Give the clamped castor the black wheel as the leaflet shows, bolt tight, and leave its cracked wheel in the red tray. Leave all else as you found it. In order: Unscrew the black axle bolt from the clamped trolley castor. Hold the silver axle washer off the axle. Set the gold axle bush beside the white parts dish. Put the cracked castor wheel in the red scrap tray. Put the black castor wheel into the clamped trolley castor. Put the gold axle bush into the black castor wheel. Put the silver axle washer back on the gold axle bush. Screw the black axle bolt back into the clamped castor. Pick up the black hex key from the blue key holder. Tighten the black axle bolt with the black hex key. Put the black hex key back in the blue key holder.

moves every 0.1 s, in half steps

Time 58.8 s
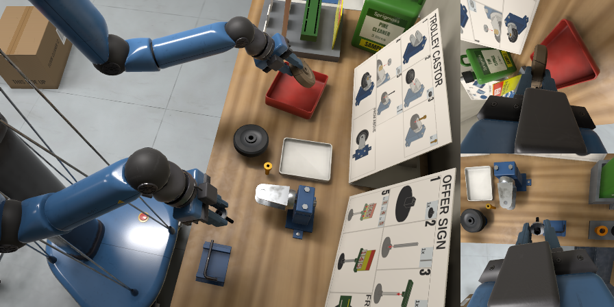C560 R493694322550587498496500400029e391674311 L545711439569571512430571488024e426672418

L513542507
L513544507
L511540505
L508530503
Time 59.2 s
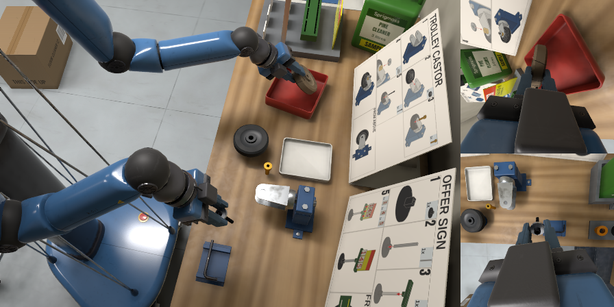C560 R493694322550587498496500400029e391674311 L548721440570571512430571488024e429671419

L504522502
L502514502
L500508500
hold
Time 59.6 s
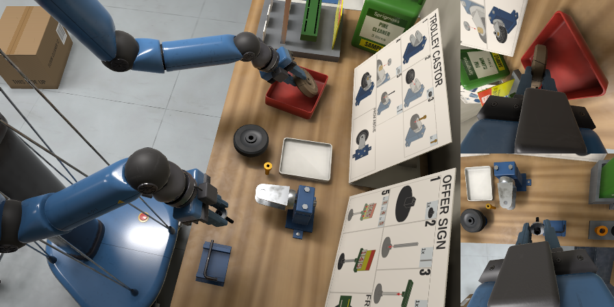C560 R493694322550587498496500400029e391674311 L549724441570570512431571488024e431670419

hold
hold
L500502500500500502540
L500502500500500502540
L500502500498500502540
